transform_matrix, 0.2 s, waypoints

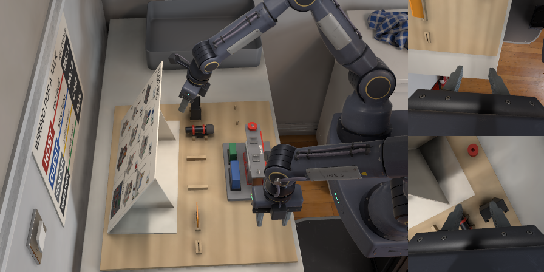R 595 -284 113, 28 -14 -95, -42 -91 1, 53. L 399 206 199, 0 0 -100, -100 0 0, 50. Base. Camera 596 826 1263, -3 -64 -77, -100 5 0
right matrix: 0.866 -0.417 0.277 0.595 -0.393 -0.909 -0.138 -0.284 0.309 0.011 -0.951 0.113; gripper: 0.053
left matrix: -0.004 -1.000 0.000 0.399 -1.000 0.004 -0.002 0.206 0.002 0.000 -1.000 0.199; gripper: 0.050
base: 0.000 0.000 0.000

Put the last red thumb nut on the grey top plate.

right matrix: 0.898 -0.230 0.375 0.642 -0.211 -0.973 -0.093 -0.313 0.386 0.004 -0.922 0.101
left matrix: -0.004 -1.000 -0.001 0.399 -1.000 0.004 -0.001 0.206 0.001 0.001 -1.000 0.199
